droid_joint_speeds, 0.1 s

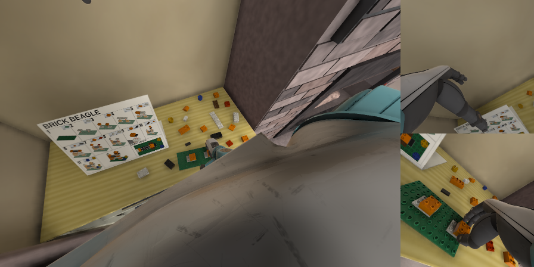R joints -9 36 -48 116 -25 -72 82, 276 -205 755, 0 0 -100, 94 -33 0, 26, tips 15 25 124, 24 65 125, 6 66 125. L joints 107 -5 -56 63 50 -107 54, 542 -31 1323, 0 0 -100, -100 0 0, 96, tips 15 12 123, 21 -106 124, 4 -106 125. Torso joints 379. Base. Camera 99 -34 1416, 40 -25 -88, -53 -85 0

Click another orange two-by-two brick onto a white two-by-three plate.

[-0.01, -0.02, 0.01, -0.08, -0.04, 0.05, 0.05, 0.89, 0.000, 0.000, 0.000, 0.000, 0.000, 0.000, 0.000, 0.000, 0.000, 0.00, -0.01, 0.00, -0.02, 0.00, 0.01, 0.00, 0.00, 0.000, 0.000, 0.000, 0.000, 0.000, 0.000, 0.000, 0.000, 0.000, 0.000, 0.000, 0.000, 0.00]
